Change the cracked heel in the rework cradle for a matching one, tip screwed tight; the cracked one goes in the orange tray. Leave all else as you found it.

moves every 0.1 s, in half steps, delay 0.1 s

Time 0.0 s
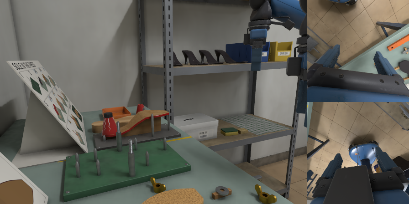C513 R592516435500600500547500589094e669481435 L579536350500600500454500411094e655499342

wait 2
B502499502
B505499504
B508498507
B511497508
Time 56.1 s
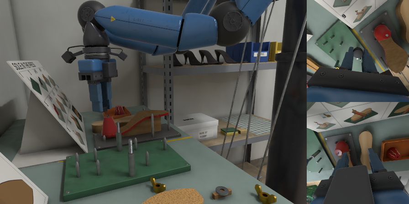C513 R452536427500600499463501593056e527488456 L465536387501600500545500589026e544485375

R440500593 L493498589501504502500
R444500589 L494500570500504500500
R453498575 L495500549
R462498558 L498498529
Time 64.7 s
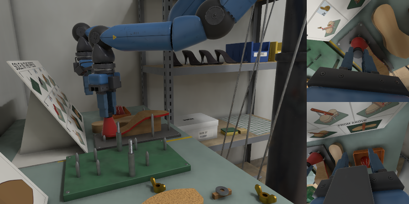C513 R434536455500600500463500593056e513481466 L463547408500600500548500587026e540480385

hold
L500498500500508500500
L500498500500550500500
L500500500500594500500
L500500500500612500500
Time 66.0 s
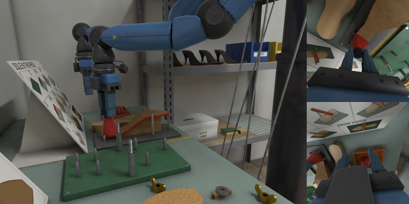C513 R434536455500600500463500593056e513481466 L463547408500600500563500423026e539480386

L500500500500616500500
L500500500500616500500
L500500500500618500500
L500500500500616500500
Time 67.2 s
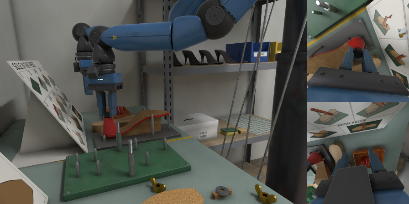C513 R434536455500600500463500593056e513481466 L463547408500600500405500532026e540480385

L500500500500616500500
L500500500500616500500
L500500500500608500510
L500500500500568500500
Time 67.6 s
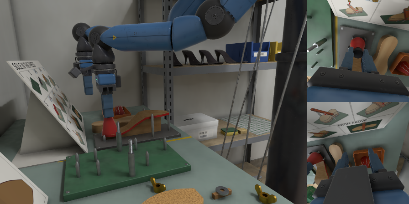C513 R434536455500600500463500593056e513481466 L463547408500600500476500597026e539480385

hold
hold
hold
L502498499500500500500
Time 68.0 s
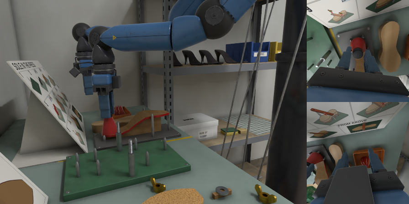C513 R434536455500600500463500593056e513481466 L463547408500600500506500600036e539480385

hold
hold
hold
L500500500500450500500
L500500500500400500500
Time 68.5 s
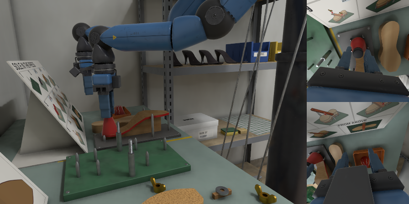C513 R434536455500600500463500593056e513481466 L463547407500600500506500600036e539480385

L500500500500384500500
L500500500500384500500
L501500502500384500500
L501498502500384500500
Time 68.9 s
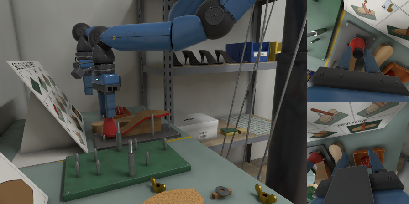C513 R434536455500600500463500593056e513481466 L463547407500600500431500572036e539480385

L500498500500384500500
L502500499500384500500
L502500499500384500500
L500500500500384500500
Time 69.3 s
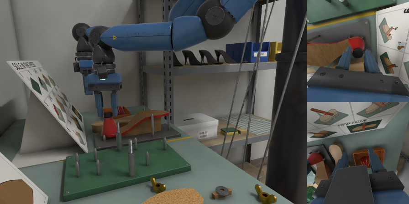C513 R434536455500600500463500593056e513481466 L463547408500600500400500491036e540481385

L500498500500384500500
L500498500500384500500
L500500500500384500500
L500500500500384500500
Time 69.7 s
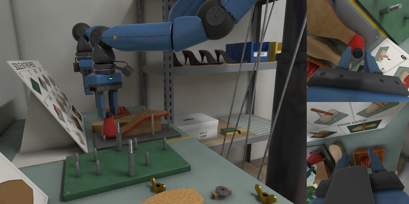C513 R434536455500600500463500593056e513481466 L463547407499600500445500417036e540481385

L500498500500384500500
L500498500502382499500
L502500499502384499500
L502500499500384500500
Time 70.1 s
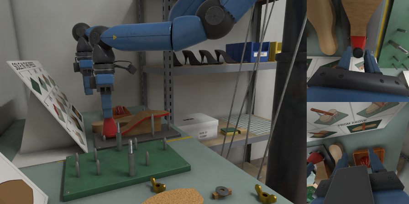C513 R434536455500600500463500593056e513481466 L463547408500600500520500402036e540480385

L501500502500384500500
L501500502500384500500
L500498500500384500500
L500498500500382500500
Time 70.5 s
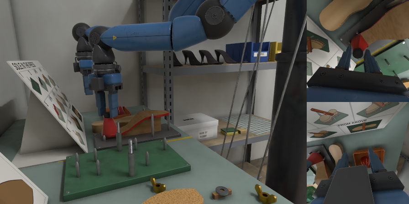C513 R434536455500600500463500593056e513481466 L463547408500600500594500465036e540480385

L500500500500382500500
L502500499500384500500
L502498499500384500500
L500500500500392500464
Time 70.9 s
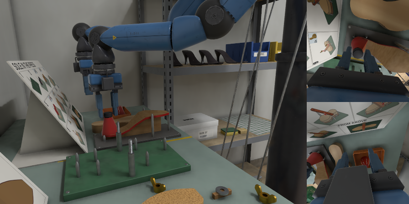C513 R434536455500600500463500593056e513481466 L463547408500600500586500552036e539480385

L500500500500434500500
L500500500500478500500
hold
hold
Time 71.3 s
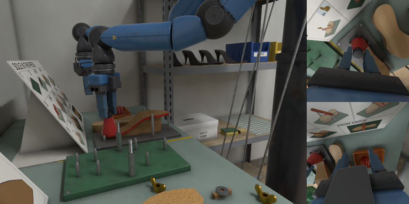C513 R434536455500600500463500593056e513481466 L463547408500600500549500587032e539480385

hold
L500498500500508500500
L500498500500550500500
L500500500500594500500
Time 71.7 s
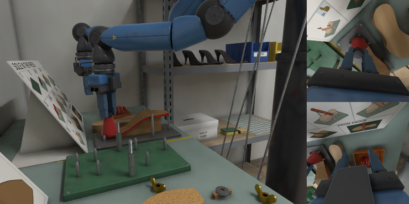C513 R434536455500600500463500593056e513481466 L463547408500600500549500587026e539480385

L500500500500612500500
L500500500500616500500
L500500500500618500500
L500500500500618500500
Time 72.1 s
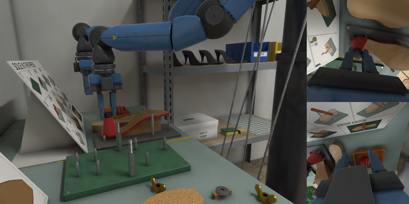C513 R434536455500600500463500593056e513481466 L463547408500600500594500535026e539480386

L502500499500616500500
L502500499500616500500
L500500500500616500500
L500500500500616500500
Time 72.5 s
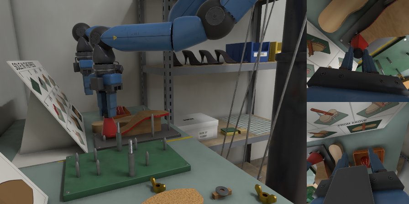C513 R434536455500600500463500593056e513481466 L463547408500600500579500439026e540481385

L500500500500616500500
L500500500500616500500
L500500500500618500500
L500500500500618500500
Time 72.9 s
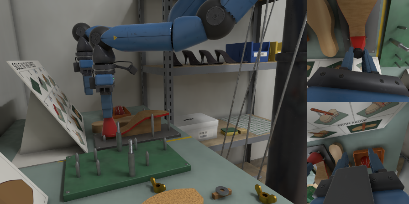C513 R434536455500600500463500593056e513481466 L463547408499600500502500400026e540481385

L500500500500616500500
L500500500500616500500
L500500500500616500500
L500500500500616500500
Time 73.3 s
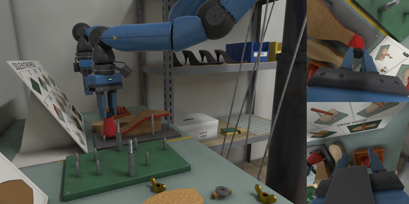C513 R434536455500600500463500593056e513481466 L463547408500600500430500428026e540480385

L500500500500616500500
L500500500500618500500
L500500500500618500500
L500500500500616500500
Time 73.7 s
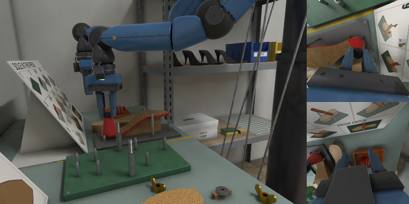C513 R434536455500600500463500593056e513481466 L463547408500600500402500521026e539480385

L500500500500616500500
L500500500500616500500
L500500500500616500500
L502500499500608500510
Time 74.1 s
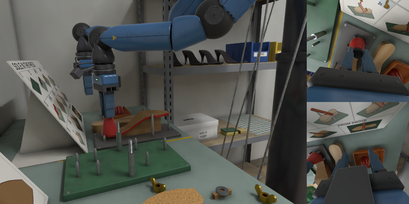C513 R434536455500600500463500593056e513481466 L463547408500600500456500590026e539480385

L502500499500568500500
hold
hold
L500500500500500500500
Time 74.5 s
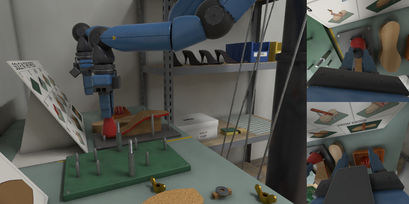C513 R434536456500600500463500593056e513481466 L463547408500600500506500600026e539480385

hold
hold
hold
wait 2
L500498500500450500500
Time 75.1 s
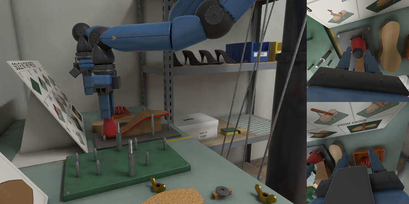C513 R434536455500600500463500593056e513481466 L463547408500600500506500600036e539480386

L500498500500400500500
L502500499500386500500
L502500499500384500500
L500498500500382500500
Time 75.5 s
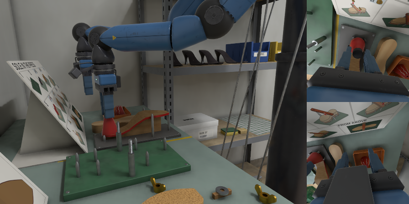C513 R434536455500600500463500593056e513481466 L463547408500600500449500586036e539480385

L500498500500384500500
L501500502500384500500
L501500502500384500500
L500498500500384500500
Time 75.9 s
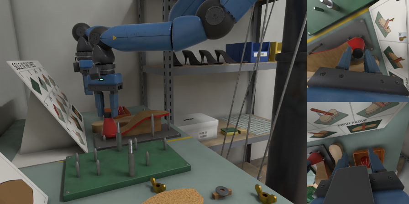C513 R434536455500600500463500593056e513481466 L463547408500600501401500513036e540480385

L502498499500384500500
L502500499499384498500
L500500500499382498500
L500498500500382500500
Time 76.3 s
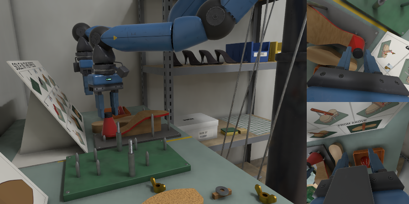C513 R434536455500600500463500593056e513481466 L463547407500600500428500431036e540480385

L500500500500384500500
L500500500500384500500
L500498500500384500500
L502498499500384500500
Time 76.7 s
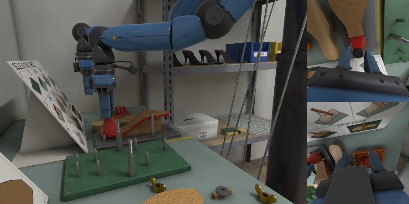C513 R434536455500600500463500593056e513481466 L463547408500600500498500400036e539480385

L502500499500384500500
L500500500500384500500
L500500500500384500500
L500498500500384500500
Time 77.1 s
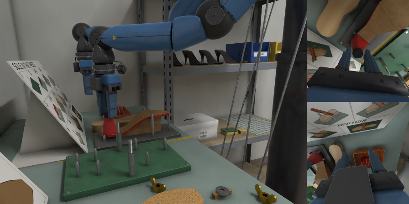C513 R434536455500600500463500593056e513481466 L463547407500600500584500445036e539480385

L501498502500384500500
L501498502500384500500
L500500500500384500500
L502500499500384500500
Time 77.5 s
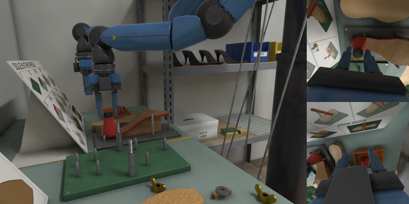C513 R434536455500600500463500593056e513481466 L463547408500600500598500520036e539480385

L502498499500392500464
L500500500500432500500
L500500500
hold
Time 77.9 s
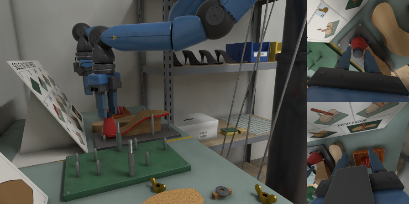C513 R434536455500600500463500593056e513481466 L463547408500600500550500587036e540480385

hold
hold
L500500500500508500500
L500500500500550500500
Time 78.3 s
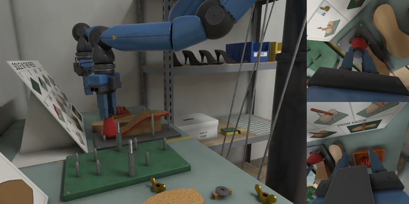C513 R434536455500600500463500593056e513481466 L463547408500600500549500587026e540480385

L500500500500594500500
L500500500500612500500
L500500500500616500500
L500500500500616500500
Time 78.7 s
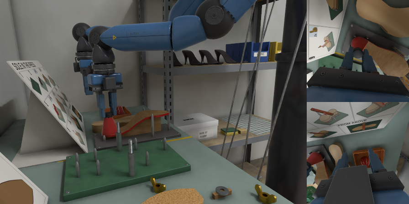C513 R434536455500600500463500593056e513481466 L463547408500600500589500545026e539480385

L500500500500616500500
L500500500500616500500
L500500500500616500500
L500500500500616500500
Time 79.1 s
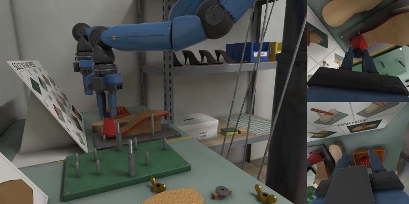C513 R434536455500600500463500593056e513481466 L463547408500600500591500458026e539480386

L500500500500616500500
L500500500500618500500
L500500500500618500500
L500500500500616500500
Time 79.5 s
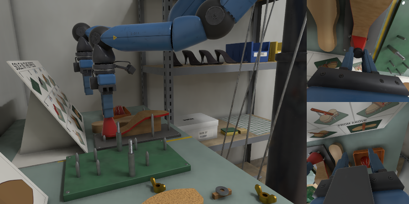C513 R434536455500600500463500593056e513481466 L463547408500600500535500406026e540480386

L500500500500616500500
L500500500500616500500
L500500500500616500500
L500500500500616500500
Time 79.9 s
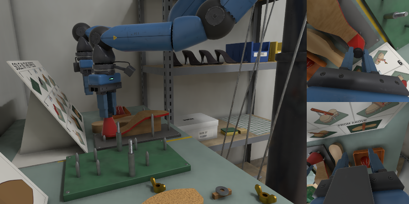C513 R434536455500600500463500593056e513481466 L463547408500600500439500421026e540480385

L500500500500616500500
L500500500500616500500
L500500500500618500500
L500500500500618500500
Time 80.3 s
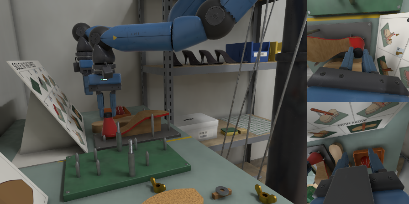C513 R434536455500600500463500593056e513481466 L463547408500600500400500498026e540480385

L500500500500616500500
L502500499500616500500
L502500499500616500500
L500500500500616500500
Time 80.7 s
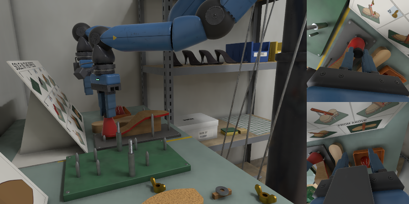C513 R434536455500600500463500593056e513481466 L463547408500600500437500577026e540480385

L500500500500608500510
L500500500500568500500
hold
hold
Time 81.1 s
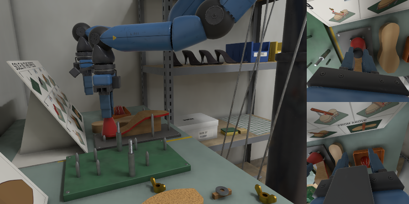C513 R434536455500600500463500593056e513481466 L463547408500600500505500600026e539480385

hold
L502500499500500500500
hold
hold
hold
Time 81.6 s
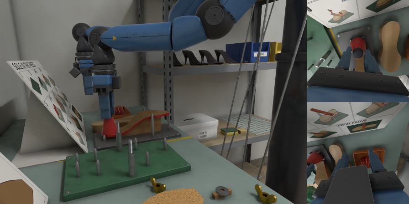C513 R434536455500600500463500593056e513481466 L463547407500600500506500600036e540480385

L500498500500450500500
L500498500500400500500
L500500500500386500500
L500500500500386500500
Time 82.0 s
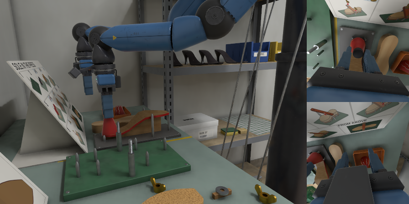C513 R434536455500600500463500593056e513481466 L463547407500600500459500591036e540480385

L501500502500386500500
L501498502500384500500
L500498500500384500500
L500500500500384500500
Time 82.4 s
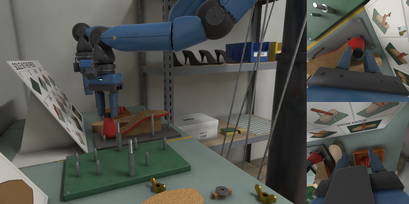C513 R434536455500600500463500593056e513481466 L463547408500600500403500525036e540480385

L500500500499384498500
L500500500499386498500
L500498500500386500500
L500498500500384500500
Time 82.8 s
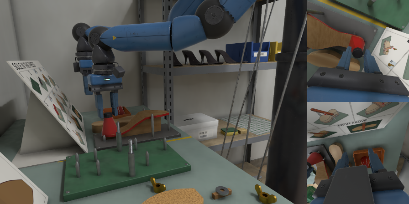C513 R434536455500600500463500593056e513481466 L463547408500600500419500441036e539480386

L500498500500384500500
L500500500500384500500
L502500499500384500500
L500498500500392500464
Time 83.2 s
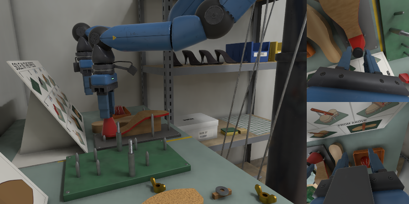C513 R434536455500600500463500593056e513481466 L463547408500600500495500400036e539480386

L500498500500434500500
hold
L501500502500498500500
hold
